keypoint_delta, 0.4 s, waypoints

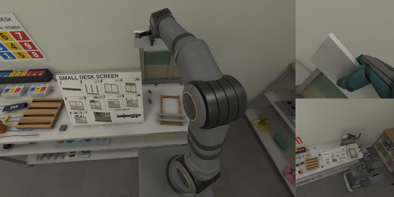R 20 334 589, -5 96 26, -2 -26 97, 8, tips 12 28 104, 18 49 105, 3 50 105. Base. Camera 694, 0 81 59, 100 0 0

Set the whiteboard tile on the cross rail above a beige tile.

R500500500500497508500501492t502509498i499495499m500497498 B521399499
